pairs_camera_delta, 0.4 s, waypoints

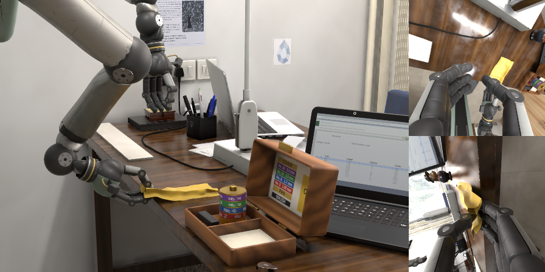R -143 139 1553, 82 36 45, -43 90 5, 0, tips 0 -9 146, 23 2 146, 0 9 149, -23 0 146. L -112 -87 1749, 18 98 4, 65 -8 -76, 18, tips 0 18 145, 23 -17 147, 0 -17 147, -23 -17 147. Base. Camera 529, 0 -97 -24

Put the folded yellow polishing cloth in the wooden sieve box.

R: position x=+31 y=-92 z=-19 rotation rx=-9.9 ry=-6.3 rz=+23.6 thumb thumb_x=+0 thumb_y=+7 thumb_z=-3 index index_x=+0 index_y=+0 index_z=+0 middle middle_x=+0 middle_y=-8 middle_z=-3 ring ring_x=+0 ring_y=+1 ring_z=+0 | L: position x=+0 y=+0 z=+0 grip=+1 thumb thumb_x=+0 thumb_y=+0 thumb_z=+0 index index_x=+0 index_y=+0 index_z=+0 middle middle_x=+0 middle_y=+0 middle_z=+0 ring ring_x=+0 ring_y=+0 ring_z=+0 | base forward=+0 left=+0 turn_left=+0.0
